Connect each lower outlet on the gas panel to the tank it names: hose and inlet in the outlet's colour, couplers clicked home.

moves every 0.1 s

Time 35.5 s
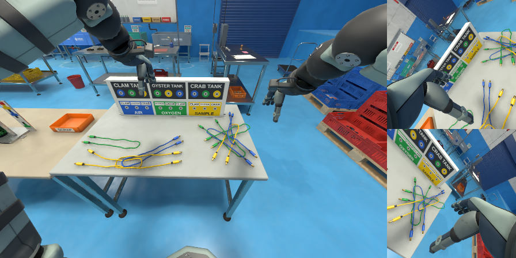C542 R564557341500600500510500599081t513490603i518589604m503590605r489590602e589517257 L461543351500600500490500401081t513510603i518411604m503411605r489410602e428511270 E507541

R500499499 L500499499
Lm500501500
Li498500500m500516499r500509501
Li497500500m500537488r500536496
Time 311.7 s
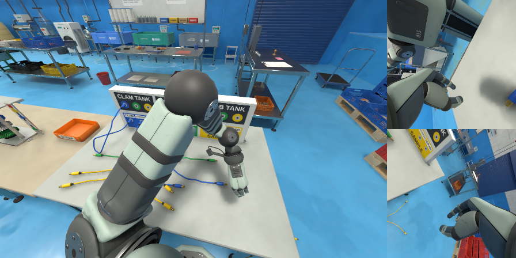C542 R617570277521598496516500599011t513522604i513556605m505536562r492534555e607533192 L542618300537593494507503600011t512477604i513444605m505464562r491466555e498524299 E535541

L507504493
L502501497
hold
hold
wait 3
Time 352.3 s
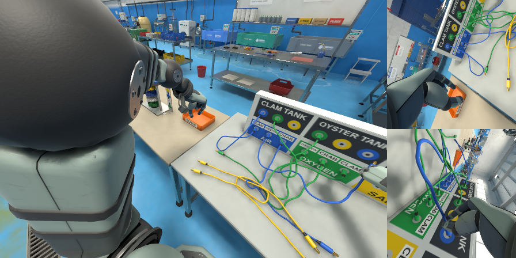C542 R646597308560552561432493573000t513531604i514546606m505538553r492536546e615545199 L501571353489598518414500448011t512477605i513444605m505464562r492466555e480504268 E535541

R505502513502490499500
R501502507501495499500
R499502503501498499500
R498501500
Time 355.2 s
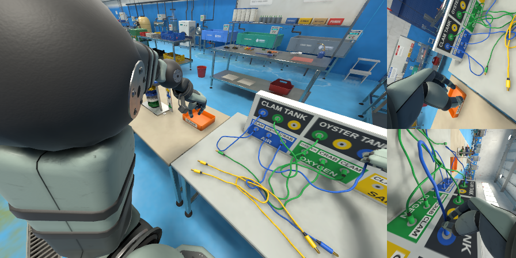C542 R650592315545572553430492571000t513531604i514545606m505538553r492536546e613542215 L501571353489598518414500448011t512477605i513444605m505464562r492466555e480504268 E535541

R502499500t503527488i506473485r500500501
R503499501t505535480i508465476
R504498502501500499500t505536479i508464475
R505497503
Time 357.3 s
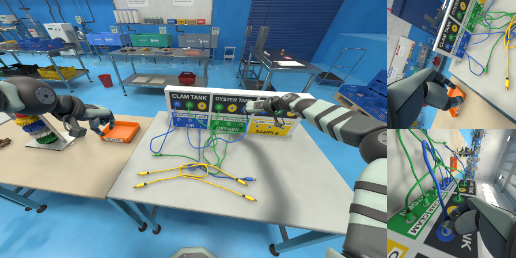C541 R557592397498572569400492506000t514531604i515546606m505538553r492536547e591546297 L419570323480598507469501405011t512477605i513444605m505464562r492466555e459504247 E494541

E386500
E418500
hold
hold
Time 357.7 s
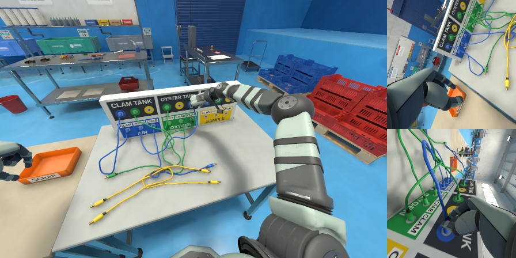C541 R497592406475572564404492472000t514531604i515546606m505538553r492536547e563546324 L391570290479598500503501400011t512477605i513444605m505464562r492466555e455504232 E474541

hold
hold
hold
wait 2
R500501507t504534480i506465476
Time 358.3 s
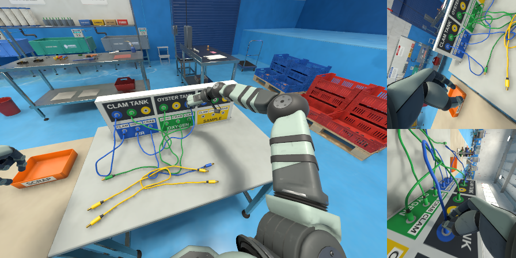C541 R494592406474572564405492471000t514531604i515546606m505538553r492536547e561546324 L391570289479598500505501400011t512477605i513444605m505464562r492466555e455504231 E473541

R501500501t502522490i504478488m500499503r500499502e509497496
R500500501t500502498i500499497m500498506r500499504e507499497
R500499501t499492500i498509499m500500506r500498508
Rt499491501i498510500m500500504r500498506
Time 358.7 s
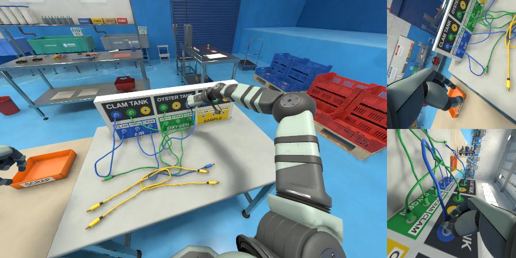C542 R495592403475572565404492472000t513530603i514548605m505536558r492534552e564544321 L391571288479598499505500400011t512477605i513444605m505464562r492466555e455504229 E473541

Rt499491501i498510500r500499504
R500496498t500496501i500504501m500500502
R501492497t500499500m500500502
R500487495500500499500t500501500i500499500
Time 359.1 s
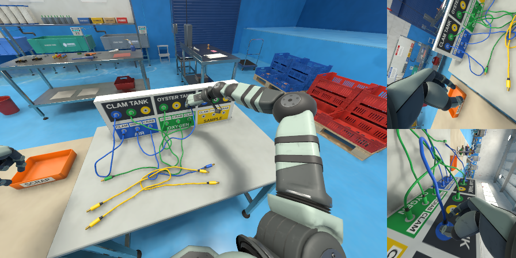C542 R495591403475571565404492472013t512522605i513557606m505536560r492533555e565544321 L391571288479598499505500400011t512477605i513444605m505464562r492466555e456504228 E473541

R498483491498499499500m500500502
R494481482497498499500
R491482473495498498500
R488486462494497497500
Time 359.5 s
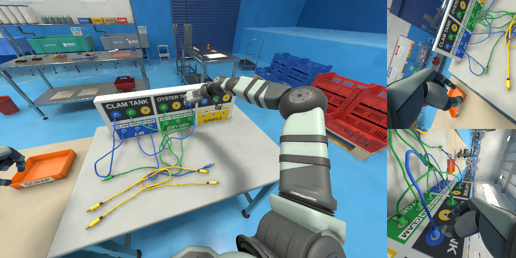C542 R493584397475575562405493470011t512523604i513556605m505536562r492533555e566538317 L391571288479598499505500400011t512477605i513444605m505464562r492466555e456504228 E473541

R485491453493497497500
R484498448492497497500
R483503447492496497500
R483508448493496496500e505493492
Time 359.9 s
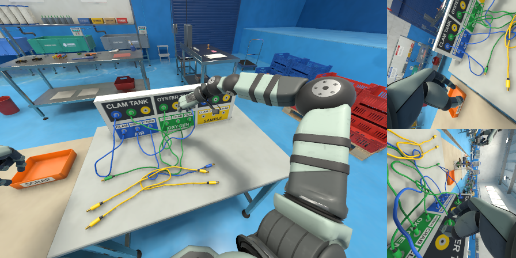C542 R487583376475582552406493466011t512523604i513556605m505536562r492533555e569531311 L391571288479598499505500400011t512477605i513444605m505464562r492466555e456504229 E473541

R483511450493496496500e503495494
R485516451493497497500
R485520452493497497500
R485525453492496497500
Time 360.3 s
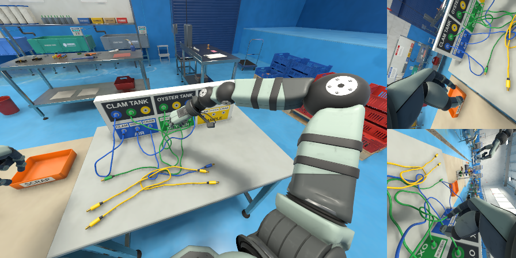C542 R480590355477588543408495462011t512523604i513556605m505536562r492533555e570529309 L391571288479598499505500400011t512477605i513444605m505464562r492466555e455504229 E473541

R485528455492496496500
R486532456493496496500
R487535460493497496500
R488537465493497497500
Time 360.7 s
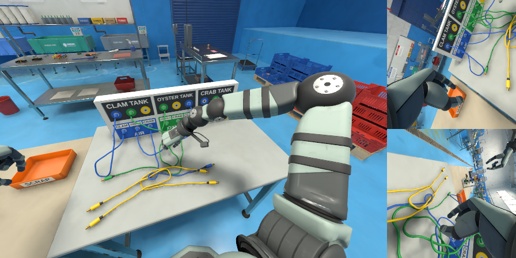C542 R475604336481593532409496458011t512523604i513556605m505536562r492533555e565529311 L391571288479598499505500400011t512477605i513444605m505464562r492466555e456504229 E473541

R490537472493497497500
R494537480494497497500
R496534487496497498500
R499528494497498499500
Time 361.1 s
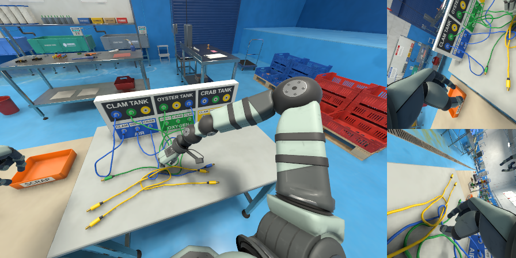C542 R472619327484596523411496454011t512523604i513556605m505536562r492533555e557534317 L391571288479598499505500400011t512477605i513444605m505464562r492466555e456504229 E473541

R500521498498499499500
R500513499
R500507499
R500503499
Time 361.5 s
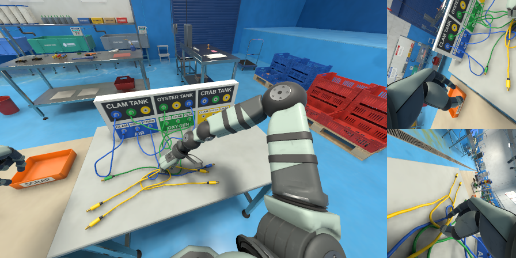C542 R471626327485597521412496454011t512523604i513556605m505536562r492533555e554537319 L391571288479598499505500400011t512477605i513444605m505464562r492466555e456504229 E473541

hold
hold
hold
R501500498500504500500
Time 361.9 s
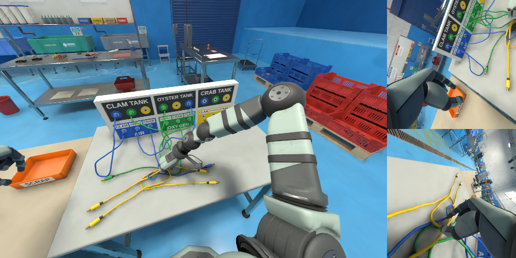C542 R471627327485596521411496454011t512523604i513556605m505536562r492533555e554537320 L391571288479598499505500400011t512477605i513444605m505464562r492466555e456504229 E473541

R501501497500509500500e503502501
R501502495500517500500
R502503494500523500500
R502504493500526500500
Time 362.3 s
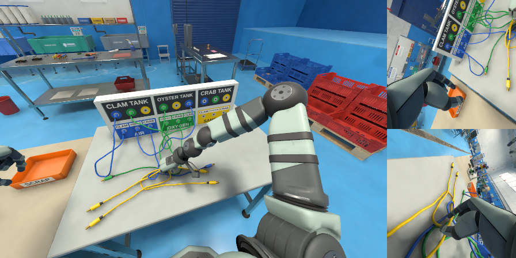C542 R472628325491597524402496479011t512523604i513556605m505536562r492533555e554537319 L391571288479598499505500400011t512477605i513444605m505464562r492466555e456504229 E473541

R502504493500527500500
R502505493500528499500
R501505493500527499500
R501506495500522500500
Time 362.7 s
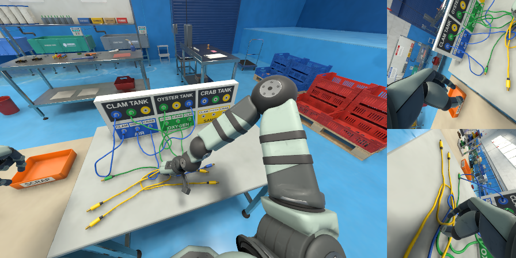C542 R473630323501597526402496518011t512523604i513556605m505536562r492533555e545533317 L391571288479598499505500400011t512477605i513444605m505464562r492466555e456504229 E473541

R501507496501516500500
R501509497500509500500
R501510498
R501508500500501500500
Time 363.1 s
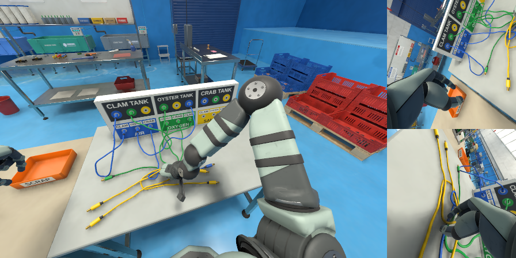C542 R474634322504597526404496529011t512523604i513556605m505536562r492533555e537533317 L391571288479598499505500400011t512477605i513444605m505464562r492466555e456504229 E473541

R500505500
R500502499
hold
hold
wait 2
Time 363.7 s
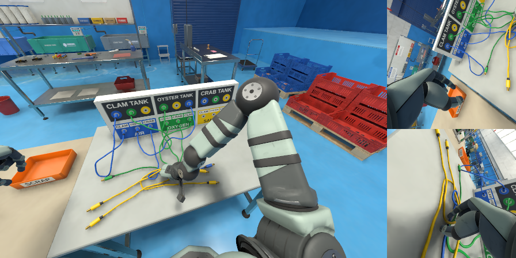C542 R474635322504597526404496529011t512523604i513556605m505536562r492533555e536534317 L391571288479598499505500400011t512477605i513444605m505464562r492466555e456504229 E473541

R500501499
R500502499
R499503500
hold
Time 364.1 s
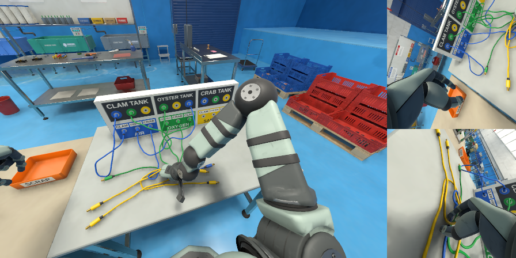C542 R473636322504597526405496529011t512522604i513556605m505536562r492533555e536534318 L391571288479598499505500400011t512477605i513444605m505464562r492466555e456504229 E473541

R501499499
hold
hold
hold
hold
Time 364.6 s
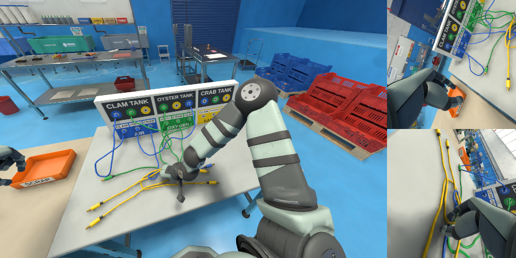C542 R473636322504597526404496529011t512523604i513556605m505536562r492533555e536534317 L391571288479598499505500400011t512477605i513444605m505464562r492466555e456504229 E473541

hold
Rt500501500i500498500
Rt501505499i501496499
Rt500501500i500499500
Rt500503500i500497500
Rt500503501
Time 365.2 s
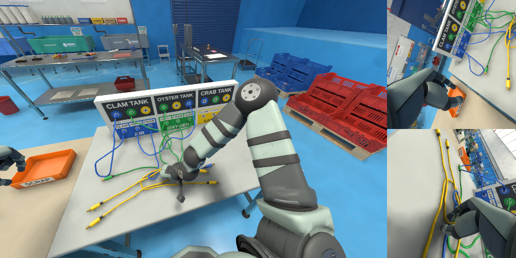C542 R473636322504597526404496529007t513525604i513554605m505536562r492533555e536534317 L391571288479598499505500400011t512477605i513444605m505464562r492466555e456504229 E473541

Rt500504500i500496500
Rt500505500i500496500
Rt500505500
Rt500505500i501496500
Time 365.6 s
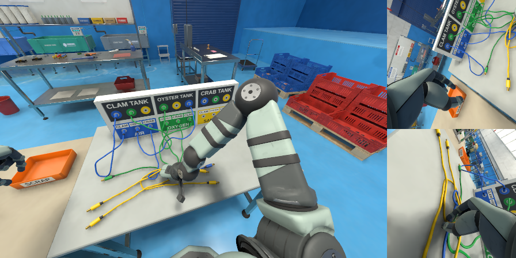C542 R473636322504597526404496529000t513531605i513550605m505536562r492533555e536534317 L391571288479598499505500400011t512477605i513444605m505464562r492466555e456504229 E473541

Rt500505500i501496500
Rt500505500i501495500
Rt500505500i500495500
Rt500507499i500494499
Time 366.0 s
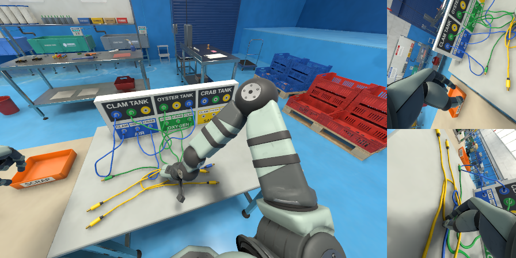C542 R473636322504597526405496529000t513534605i514547606m505536562r492533555e536534317 L391571288479598499505500400011t512477605i513444605m505464562r492466555e456504229 E473541

R501500499t500507499i501493498
Rt500508498
Rt501516494i503484494m500500498r500501498
Rt503524490i505475489m500500497r500500497 Lt500498500i500501500
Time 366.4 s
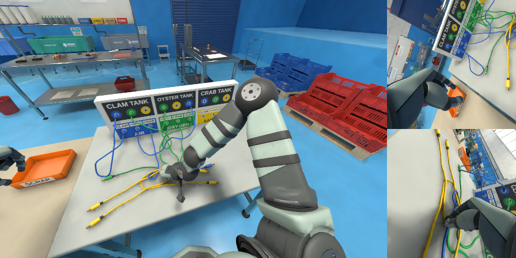C542 R473635322504596526405496529000t513535606i514547606m505537562r492534555e536534317 L391571288479598499505500400011t512477605i513444605m505464562r492466555e456504229 E473541

R501499499t503527488i505472487 L503502501t500497499i500502499
R502497499m500500497r500500498 L507505502500501500500t501486496i502512496m500500498r500500499
R504494500t503528488i505473487r500500498 L514510505500503501500t500499500i500502500m500499500r500501500
R506492501m500500497r500500498 L520514509501505501500t501493498i501506499m500500499r500500499
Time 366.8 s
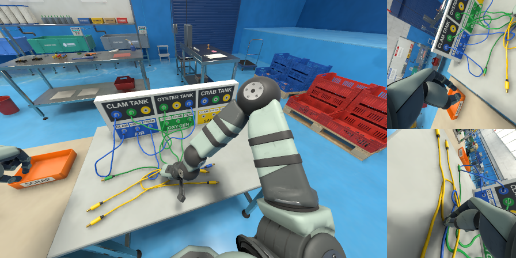C542 R474634322504597526404496529000t510538605i514541605m505537558r492534552e537533317 L394573289479598499503500400000t513469603i514451603m505463561r492466555e458505230 E473541

R509491504500499500500t506527488i505477487r500500498 L528520513501506501500t502484493i502515494m500500498r500500498
R513492506t508525489m500500498r500500498 L534526516501507501500t500504501i499496501m500500501r500500501e511505511
R517493508500498500500m500500498r500500498 L538530518500508501500t499510503r500500501e506503505
R519495510500497500500m500500498r500501498 L539531518500509501500e499500500
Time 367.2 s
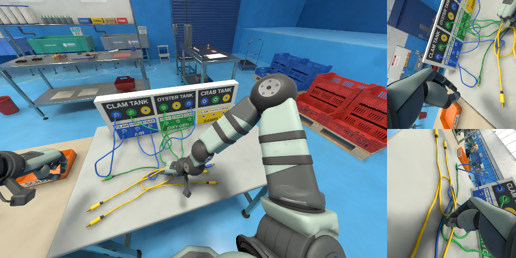C542 R479631325504597526404496528000t507540604i515536603m505538557r492534549e546532316 L407584296478597502492501400001t513470603i513450604m505463562r492466555e462506233 E473541

R521496511t506497501i499506502m500499499r500502500 L539531518501509501500i499497501e494500501
R521496511500498500500t506496501m500498501r500501503 L539532519501509501500e489500504
R521496511500497500500m500498503r500499505 L539532519501509501500e486502508
R520496511500497500500t506506498i501496499m500499500r500500501 L540532519501509501500e483504512
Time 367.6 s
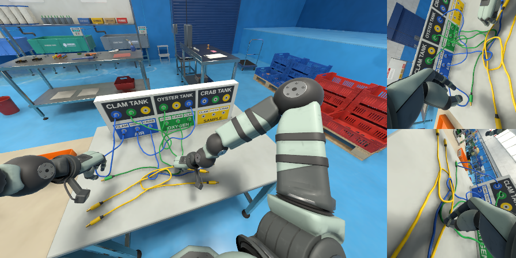C542 R488630330503597526403496524000t507539604i515538604m505537558r492535551e561534316 L424598305477597506479502402008t513475604i513447605m505463563r492466555e458506234 E473541

R518497509500498500500t506502499i501500500m500500498r500500498 L539532518501509501500e481506517
R515497507t505501500i500501501m500500499r500501498 L537531517501509501500e479509521
R511498505500499500500t504497501i499505502m500500502r500500501 L532529515502508500500e479511523
R507498503t504497501m500500504r500499503 L526526512501507500500e480513523
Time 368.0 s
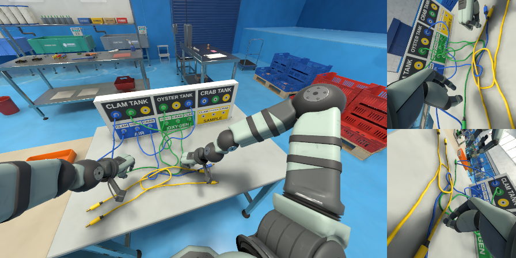C542 R494629334502597526402496522000t507539603i516538604m505537557r492535550e571536314 L440611313477597511467503406008t513475604i513447605m505463563r492466555e450509242 E473541

Ri500505502m500500504r500499504 L519522509501505500500e482512520
L512517505501503500500e485511516
Rm500500502r500500502 L506511502e490508511
Rt504499500i501502501m500500501 L502506500
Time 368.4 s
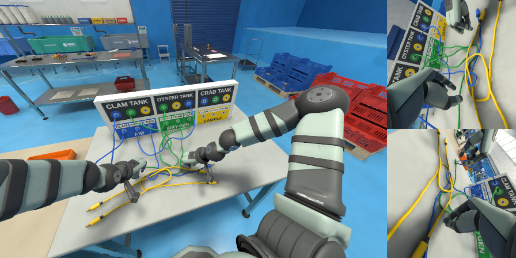C542 R495629334502597526402496521000t507539603i516539604m505537561r492534554e572537314 L446619317478597513462504407008t513475604i513447605m505463563r492466555e444514248 E473541

R500499499t504502499i501500500m500500499
Rt503500500i500502501m500500498r500500499
Ri501502500r500500498
Rt503501500i501501500m500500498
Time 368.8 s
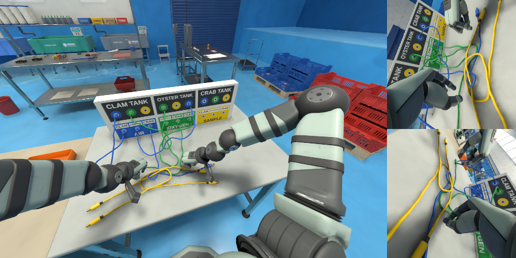C542 R495629334502597526402496521000t508539602i517539604m505537560r492534554e572537314 L446620317477597513462504407008t513475604i513447605m505463563r492466555e444514249 E473541

Rt502498501i500503501m500500499
Rm500500501
Ri500505502r500500501
L499500499
Rm500500501r500500502
Rt502500500i500501500r500500501
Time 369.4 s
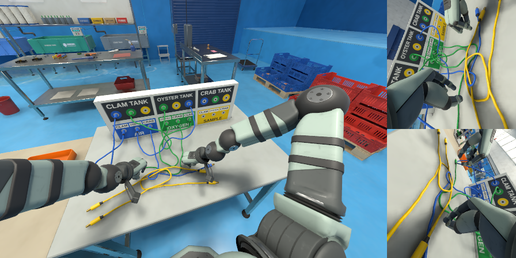C542 R495629334502597526402496522000t508538603i517540605m505537561r492534554e572537314 L446620317477597513462504407008t513475604i513447605m505463563r492466555e444514249 E473541

Rm500500499r500500499
Rt503501500i501500500
R498499499501498500500t502500500i501501501
R495499498501494500500t502494501i500506502m500500501r500500501
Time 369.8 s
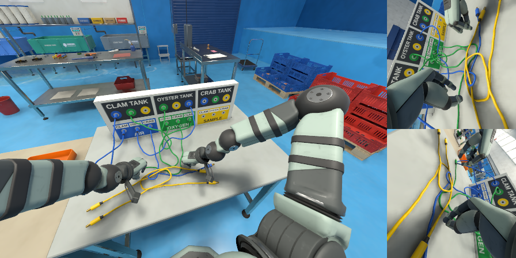C542 R495629334502597526402496520000t508539602i518539604m505537560r492534553e572537314 L446620317477597513462504407008t513475604i513447605m505463563r492466555e444514249 E473541

R490499497500488500500t502487501i499512502m500500502r500500502
R485499495500482500500t502485501i499515501m500500502r500500502
R481498494500478500500t502490501i499512501
R478497494500475500500m500500501
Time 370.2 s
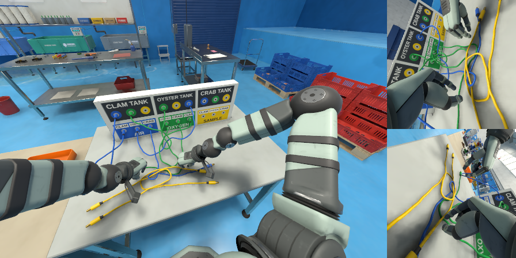C542 R489629333496596526400497497006t510526603i517552606m505537562r492534555e569538316 L446620317477597513462504407008t513475604i513447605m505463563r492466555e444514249 E473541

R478497494500474500500t501499501i499503500
R478497494500474500500i499500499
R478498494500475500500t501500500
R479499494500475501500i498500499
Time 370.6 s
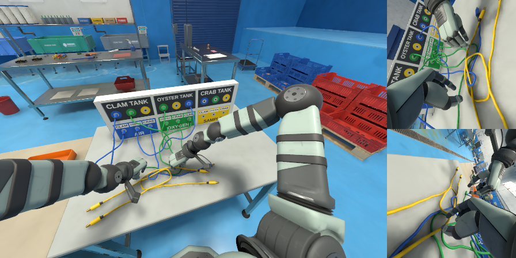C542 R480628331487597523408497460008t511525604i515554606m505537562r492534555e561538318 L446620317477597513462504407008t513475604i513447605m505463563r492466555e444514249 E473541

R480501495500479501500i498500500
R483504496500485500500t502501501i498499500
R487507496500491500500t501501501i499499500
R492510497
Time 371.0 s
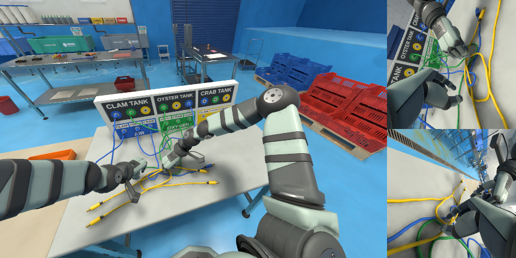C542 R472630329482597519421497439007t512525605i513553606m505537562r492534555e552540321 L446620317477597513462504407008t513475604i513447605m505463563r492466555e444514249 E473541

R496511498
R498509499
R500508498
R500505499
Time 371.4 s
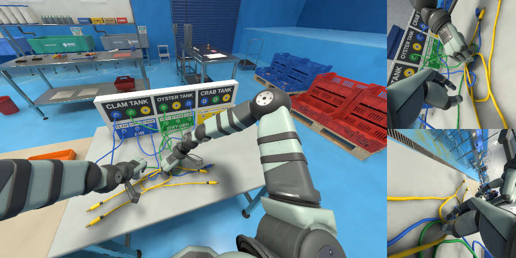C542 R471634329481597518421496439007t512526605i513553606m505537562r492534555e550542323 L446620317477597513462504407008t513475604i513447605m505463563r492466555e444514249 E473541

R500503499
hold
hold
hold
Rt500505500i500496500
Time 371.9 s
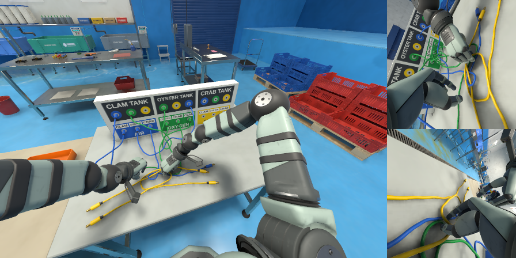C542 R471635329481597518421496439007t512526605i513553606m505537562r492534555e549543323 L446620317477597513462504407008t513475604i513447605m505463563r492466555e444514249 E473541

Rt500506500i500495500
Rt500506500i500494500
Rt500506500i500494500
Rt500506500i501494500
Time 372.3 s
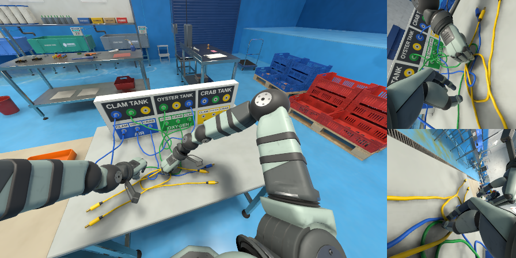C542 R471635329481597518421496439000t513532605i513547606m505537562r492534555e549543323 L446620317477597513462504407008t513475604i513447605m505463563r492466555e444514249 E473541

Rt500507500i501494499
Rt500509499i501492498
Rt500509497
Rt501515495i502485495m500500498r500500499
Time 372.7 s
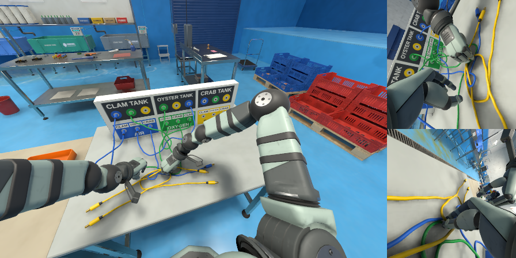C542 R471635329481597518421496439000t512532606i513547606m505537562r492534555e549543323 L446620317477597513462504407008t513475604i513447605m505463563r492466555e444514249 E473541

Rt502520493i504481492m500500497r500500497
Rt502521493i504481492
Rm500500497
R500498499r500500498
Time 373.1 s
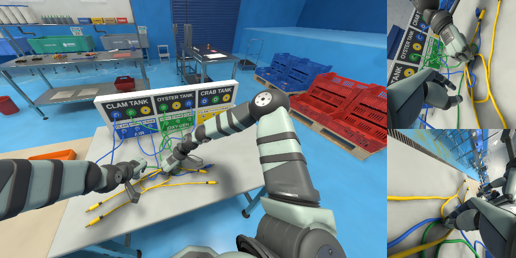C542 R471635329481597518421496439000t512535606i513547606m505537559r492534552e549543323 L446620317477597513462504407008t513475604i513447605m505463563r492466555e444514249 E473541

R501497499m500500497r500500498e503503501
R502495499r500500498
R503493499m500500497r500500498
R506491501500501500500r500500498
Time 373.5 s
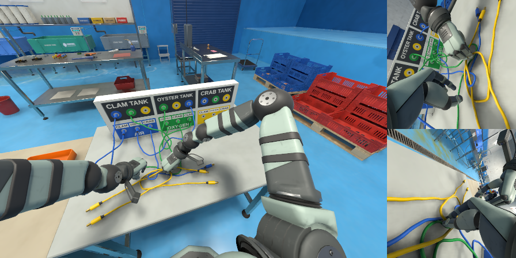C542 R472633329481597518421496439000t512535606i513547606m505537556r492534550e551543322 L446620317477597513462504407008t513475604i513447605m505463563r492466555e444514249 E473541

R509491502500503500500m500500498r500501498
R512492504500504500500m500500498r500501498
R514494505500505500500m500501498
R516495505500506500500r500501499
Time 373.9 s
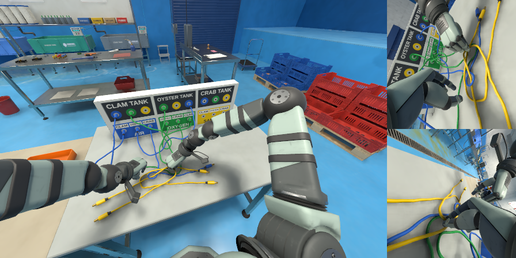C542 R478630331482597519417496444000t512535606i513547606m505537553r492535548e557541321 L446620317477597513462504407008t513475604i513447605m505463563r492466555e444514249 E473541

R517496506500507500500
R518496506500507499500
R517496506500507499500
R515497505500506500500
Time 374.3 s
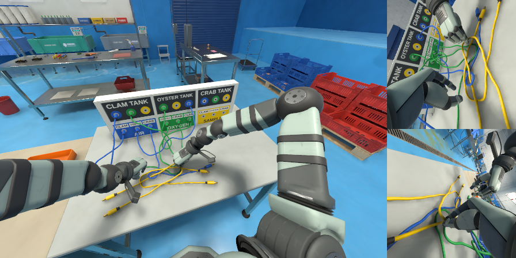C542 R485629334485597521412496453000t512535606i513547606m505538553r492536547e564540319 L446620317477597513462504407008t513475604i513447605m505463563r492466555e444514249 E473541

R514497504501505500500
R511498503501504500500
R507498502500503500500
R504498501
